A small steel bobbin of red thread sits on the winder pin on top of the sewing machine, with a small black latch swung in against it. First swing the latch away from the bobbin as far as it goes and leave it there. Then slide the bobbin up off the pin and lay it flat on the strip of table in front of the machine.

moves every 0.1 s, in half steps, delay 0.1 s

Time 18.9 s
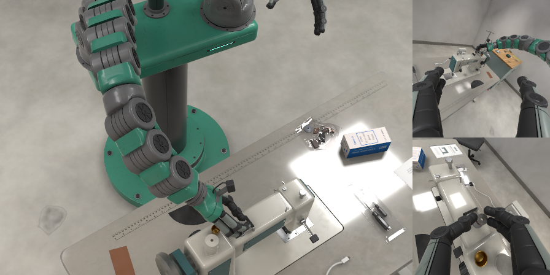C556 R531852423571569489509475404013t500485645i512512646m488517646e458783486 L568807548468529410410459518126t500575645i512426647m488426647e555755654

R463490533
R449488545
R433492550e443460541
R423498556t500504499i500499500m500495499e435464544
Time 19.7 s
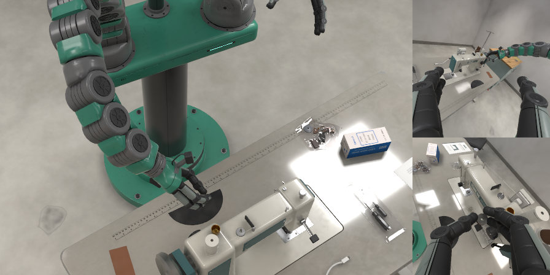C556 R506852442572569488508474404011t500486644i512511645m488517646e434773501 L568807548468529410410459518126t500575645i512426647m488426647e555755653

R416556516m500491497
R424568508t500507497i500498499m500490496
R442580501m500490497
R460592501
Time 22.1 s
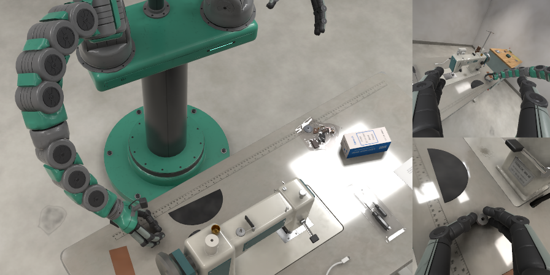C556 R479914445571569488508475403015t500484644i512512645m488520647e409817488 L568807548468529410410459518126t500575645i512426647m488426647e555755654

R500500500t500491502i500505501m500499500
Rt500491502i500503501
Ri500502501
Rt500493502
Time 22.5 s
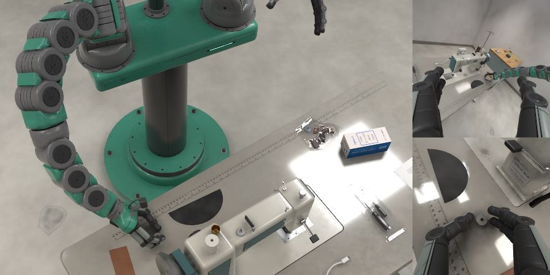C556 R479914444571569488508475403026t500478645i512520646m488521647e409817488 L568807548468529410410459518126t500575645i512426647m488426647e555755654

Rt500491502i500503500m500502500
Rt500490502i500504500
Rt500490502i500503500
Rt500490502
Rt500489502i500502500m500502500
R500500502t500486501i500504500m500505500
R500492502t500488502i500502500m500502500
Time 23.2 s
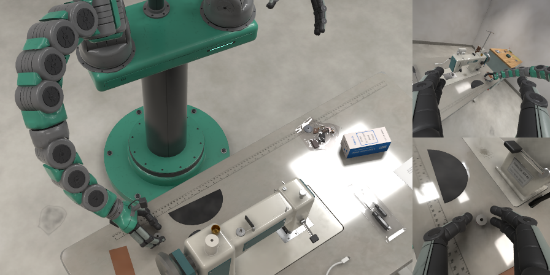C556 R479914444571569488508476403031t500475645i512524647m488524647e409817488 L568807548468529410410459518126t500575645i512426647m488426647e555755654

R498478502t500484501i500506500m500506500
R492464502t500488499i500511500m500511500
R484450502i500516500m500516500
R480438504t500492499i500518500m500518500
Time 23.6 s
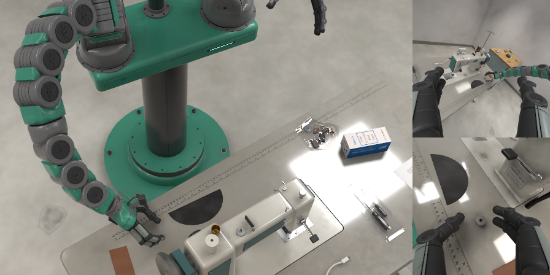C556 R477908445571570488508475403059t500457646i512533647m488533647e408811491 L568807548468529410410459518126t500575645i512426647m488426647e555755654

R476432505t500489500i500519500m500519500
R474432505t500485500i500519500m500519500
R476446503t500484500i500519499m500519499
R482462500t500484500i500516500m500516500
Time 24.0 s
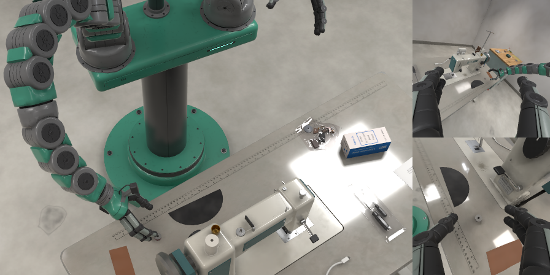C556 R473895446571570488508475403089t500446646i512552647m488552647e405802495 L568807548468529410410459518126t500575645i512426647m488426647e555755654

R490478500t500486500i500512500m500512500
Rt500492501i500510500m500510500
Rt500496501
Rt500497500
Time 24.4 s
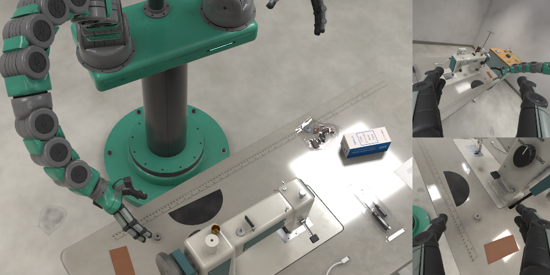C556 R470890446571570488508475403126t500428646i512572647m488572647e403798497 L568807548468529410410459518126t500575645i512426647m488426647e555755654

Ri500501500m500501500
hold
hold
hold
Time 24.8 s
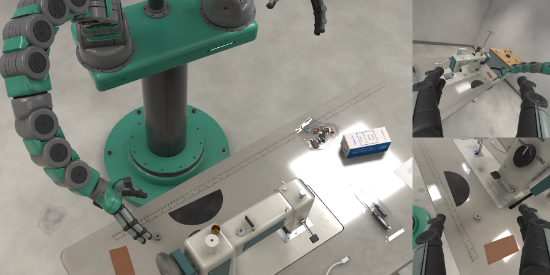C556 R470890446571570488508475403126t500425646i512574647m488574647e403798497 L568807548468529410410459518126t500575645i512426647m488426647e555755654

hold
hold
hold
hold
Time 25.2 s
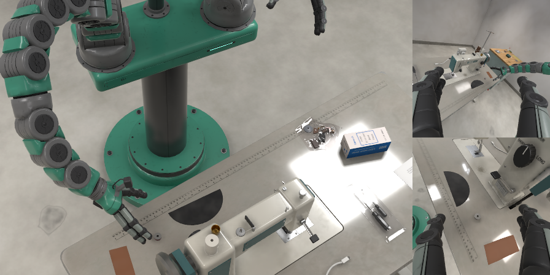C556 R470890446571569488508475403126t500425646i512574647m488574647e403798497 L568807548468529410410459518126t500575645i512426647m488426647e555755654

hold
hold
hold
hold
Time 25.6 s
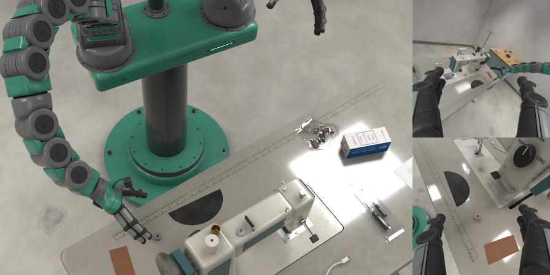C556 R470890446571570488508475403126t500425646i512574647m488574647e403798497 L568807548468529410410459518126t500575645i512426647m488426647e555755654

done
